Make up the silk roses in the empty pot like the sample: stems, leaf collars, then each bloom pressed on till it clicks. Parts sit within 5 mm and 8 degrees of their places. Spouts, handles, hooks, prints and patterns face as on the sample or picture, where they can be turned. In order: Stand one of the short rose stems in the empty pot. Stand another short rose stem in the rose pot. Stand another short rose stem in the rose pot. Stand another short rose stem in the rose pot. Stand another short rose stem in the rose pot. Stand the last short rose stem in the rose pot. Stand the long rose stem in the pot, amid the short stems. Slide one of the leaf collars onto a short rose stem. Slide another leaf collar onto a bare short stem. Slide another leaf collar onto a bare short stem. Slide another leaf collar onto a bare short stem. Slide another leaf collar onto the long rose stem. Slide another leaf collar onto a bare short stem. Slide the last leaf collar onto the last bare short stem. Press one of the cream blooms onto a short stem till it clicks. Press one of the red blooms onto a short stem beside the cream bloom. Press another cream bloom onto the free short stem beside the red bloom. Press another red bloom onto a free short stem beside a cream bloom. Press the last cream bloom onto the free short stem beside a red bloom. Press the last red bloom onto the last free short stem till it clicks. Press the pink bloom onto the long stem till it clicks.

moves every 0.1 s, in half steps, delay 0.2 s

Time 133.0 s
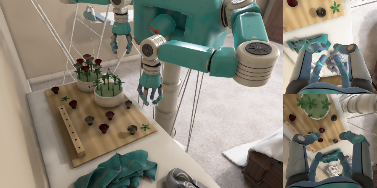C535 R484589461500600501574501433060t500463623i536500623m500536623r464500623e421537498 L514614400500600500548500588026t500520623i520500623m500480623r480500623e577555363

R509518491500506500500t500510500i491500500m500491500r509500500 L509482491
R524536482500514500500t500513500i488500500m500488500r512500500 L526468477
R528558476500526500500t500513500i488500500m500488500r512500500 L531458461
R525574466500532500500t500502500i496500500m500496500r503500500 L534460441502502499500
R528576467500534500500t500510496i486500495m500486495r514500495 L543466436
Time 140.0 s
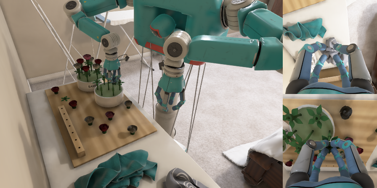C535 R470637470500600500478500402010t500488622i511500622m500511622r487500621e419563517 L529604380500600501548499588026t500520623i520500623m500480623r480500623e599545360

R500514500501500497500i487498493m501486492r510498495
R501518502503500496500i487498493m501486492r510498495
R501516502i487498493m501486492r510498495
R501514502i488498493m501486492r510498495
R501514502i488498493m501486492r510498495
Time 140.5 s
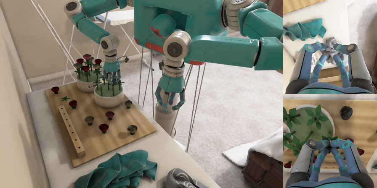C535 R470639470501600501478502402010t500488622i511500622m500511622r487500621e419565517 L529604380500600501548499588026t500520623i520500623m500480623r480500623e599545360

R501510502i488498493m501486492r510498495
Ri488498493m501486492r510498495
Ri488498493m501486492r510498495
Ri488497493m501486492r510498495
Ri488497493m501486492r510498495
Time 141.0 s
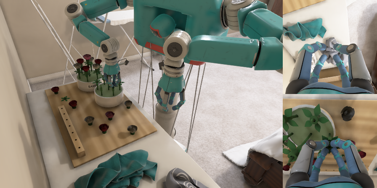C535 R470643470502600502478502402010t500488622i511500622m500511622r487500621e420567518 L529604380500600501548499588026t500520623i520500623m500480623r480500623e599545360

R500502500i488497493m501486492r510498495
R503510501i488497493m501486492r510498495
R503514501t500512493i488497493m501486492r510498495
R503512501i488497493m501486492r510498495
R501508502t500506497i494499497m501493497r505499498
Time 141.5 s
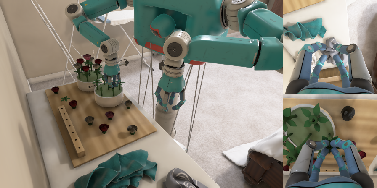C535 R470645470502600502478502402010t500488622i511500622m500511622r487500621e420568517 L529604380500600501548499588026t500520623i520500623m500480623r480500623e599545360

Rt500499500i499500500m500499500r501500500
Rt500498500i501500500m500501500r499500500
Rt500497500i503500500m500503500r497500500
R500500500t500497500i504500500m500504500r496500500
Rt500495500i506500500m500507500r494500500
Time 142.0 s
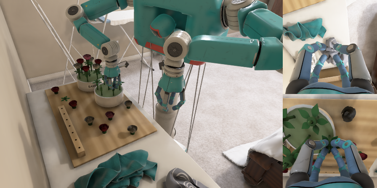C535 R470646470502600502478502402013t500486623i513500623m500512623r486500621e420569518 L529604380500600501548499588026t500520623i520500623m500480623r480500623e599545360

Rt500494501i506500501m500509501r495500501
Rt500494501i506500501m500509501r498500501
R501494502t500495501m500508502r499500502
R501488502
R498470501500498500500t500499500i501500500m500502501
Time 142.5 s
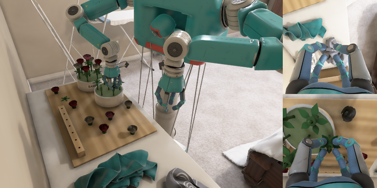C535 R470646470502600502478502402027t500480623i519500623m500520622r480500622e420569517 L529604380500600501548499588026t500520623i520500623m500480623r480500623e599545360

R496444502500496500500t500502500m500498500
R487422505500494500500i499500500m500497500
R470408507500492500500
R445418512500492500500
R420440516500490500500
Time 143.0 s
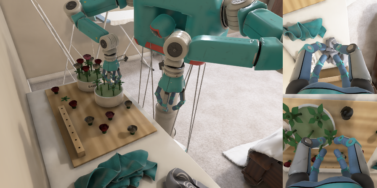C535 R467633470502600502482502402029t500479623i521500623m500522624r480500623e417558520 L529604380500600501548499588026t500520623i520500623m500480623r480500623e599545360

R403470518500488500500e490444569
R397500519500488500500e497460561
R397522519498488501500
R400536517498488501500
R403546518500488500500
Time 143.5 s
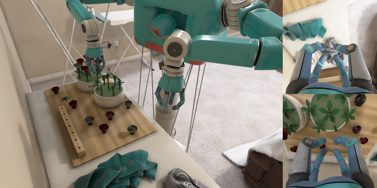C535 R443624474501600501492501400028t500480623i520500623m500521624r480500623e414545537 L529604380500600501548499588026t500520623i520500623m500480623r480500623e599545360

R407554516500488500500
R411560516499486503500
R417566515499486503500
R420570516498488501500
R423574514498490501500
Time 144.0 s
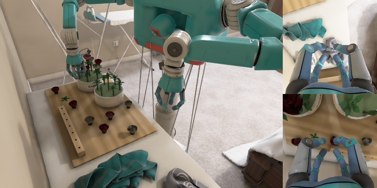C535 R417639478501600501504501400028t500480623i520500623m500521624r480500623e415550541 L529604380500600501548499588026t500520623i520500623m500480623r480500623e599545360

R431578512498490501500
R442580511500490500500
R457572509501492502500
R473558505
R488536502499498503500
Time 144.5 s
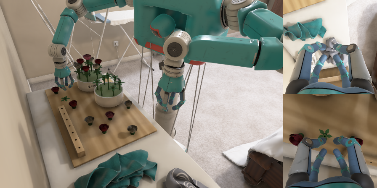C535 R399661481502600500513500401028t500480623i520500623m500521624r480500623e417564535 L529604380500600501548499588026t500520623i520500623m500480623r480500623e599545360

hold
hold
R501496502500500500500
Re498494496
hold
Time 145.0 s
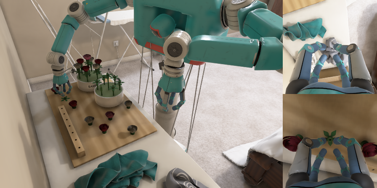C535 R396668482500600500515500401028t500480623i520500623m500521624r480500623e419568533 L529604380500600501547499588026t500520623i520500623m500480623r480500623e599545360

hold
hold
R502512499
R502526499
R502532499
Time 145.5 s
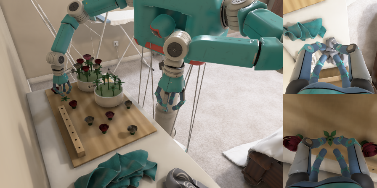C535 R396668482501600500515500401028t500480623i520500623m500521624r480500623e419568532 L529604380500600501548499588026t500520623i520500623m500480623r480500623e599545360

R500528500
R503522501
R503514501
R500504500
R500500500r499500500
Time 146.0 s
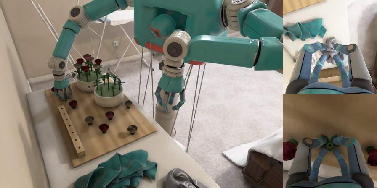C535 R396676481501600500515500401028t500480623i520500623m500521624r480500623e421574529 L529604380500600501548499588026t500520623i520500623m500480623r480500623e599545360

hold
Rt500504500i496500500m500495500r504500500
Rt500505500i495500500m500494500
Rt500505500m500494499r505500500
Rt500505500i495500500m500500499r505500500
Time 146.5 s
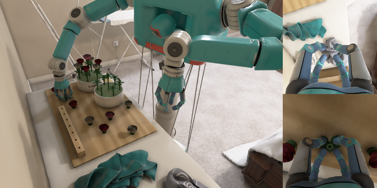C535 R396676481501600500515500401024t500482623i518500623m500519624r482500623e421574529 L529604380500600501548499588026t500520623i520500623m500480623r480500623e599545360

Rt500505500i495500500r505500500
Rt500505500i499500500r505500500
Rt500499500i501500500r505500500
Rt500502499i496500498m500496499r504500498
Rt500506496i488500494m500490496r508500495
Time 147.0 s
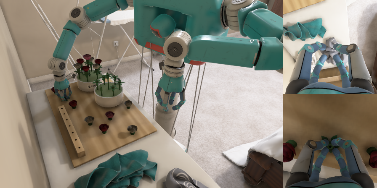C535 R396676481501600500515500401017t500488624i514500623m500518623r488500623e421574529 L529604380500600501548499588026t500520623i520500623m500480623r480500623e599545360

Rt500511494i482500491m500484492r514500491
R501498502t500511494m500486493r516500491
R501492502m500489494
R501484502r515500491
R504462500
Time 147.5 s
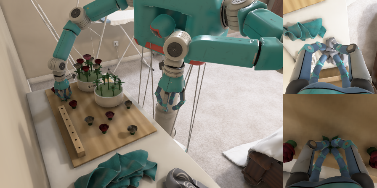C535 R396676481501600500515500401010t500489622i513500622m500513621r490500622e421574529 L529604380500600501548499588026t500520623i520500623m500480623r480500623e599545360

R511438499
R523420497500498500500
R537412493499496498500e481434528
R553412489
R568422486500498500500
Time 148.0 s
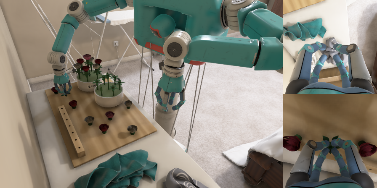C535 R399662481501600500516500401010t500489622i513500623m500513621r490500622e417561536 L529604380500600501548499588026t500520623i520500623m500480623r480500623e599545360

R578432485500496500500
R584442484
R588452482500496500500
R594458481
R598466479500496500500i483499491m499489495r514499492
